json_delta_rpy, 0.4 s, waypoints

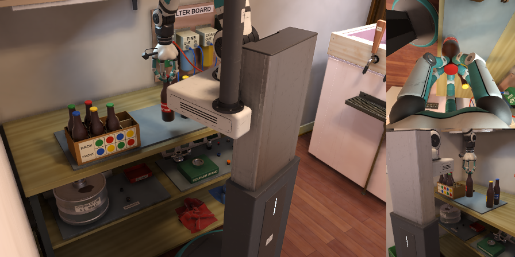R 445 -50 285, 0 0 -100, 49 -87 0, 21, tips 0 -17 146, 18 -6 146, 12 15 146, -11 15 146, -17 -5 147. Base. Camera -579 899 888, 57 -63 -52, -73 -68 1

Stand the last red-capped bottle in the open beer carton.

{"arm": {"position": {"x": 34.1, "y": 131.3, "z": 60.2}, "rotation": {"roll": 0.4, "pitch": 0.0, "yaw": 0.0}, "grip": 0.04, "thumb": {"thumb_x": 0.0, "thumb_y": 14.8, "thumb_z": -7.9}, "index": {"index_x": -19.7, "index_y": 6.1, "index_z": -11.9}, "middle": {"middle_x": -13.0, "middle_y": -17.7, "middle_z": -12.8}, "ring": {"ring_x": 12.7, "ring_y": -17.9, "ring_z": -12.8}, "little": {"little_x": 20.8, "little_y": 6.9, "little_z": -12.9}}, "base": {"forward": 0.1, "left": 0.0, "turn_left": 0.0}}
